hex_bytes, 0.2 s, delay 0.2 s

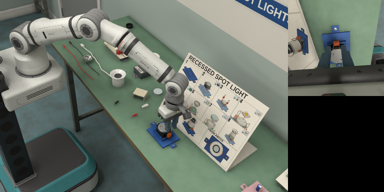R 144 999 919, -1 100 0, -84 -1 -55, 23. Camera 1086, 2 67 74, 100 -4 0

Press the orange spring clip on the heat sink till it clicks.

8017F8862800800800C17
